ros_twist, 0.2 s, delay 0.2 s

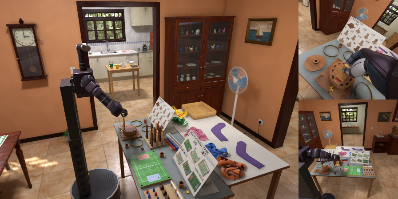R 364 10 228, -6 28 -96, 98 20 0, 3, tips 15 34 104, 18 52 104, 4 49 102, -9 34 56, -18 33 50. Base. Camera 46 -1751 1127, 30 88 -38, 95 -33 -2

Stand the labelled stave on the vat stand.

twist: {linear: {x: 0.000, y: 0.000, z: -0.025}, angular: {x: 0.00, y: 0.00, z: 0.00}}
gripper: {position: 0.000}
thumb: {thumb_x: 0.000, thumb_y: 0.000, thumb_z: 0.000}
index: {index_x: 0.000, index_y: 0.000, index_z: 0.000}
middle: {middle_x: 0.000, middle_y: 0.000, middle_z: 0.000}
ring: {ring_x: 0.000, ring_y: 0.000, ring_z: 0.000}
little: {little_x: 0.000, little_y: 0.000, little_z: 0.000}
cmd_vel: {linear: {x: 0.000, y: 0.000}, angular: {z: 0.00}}
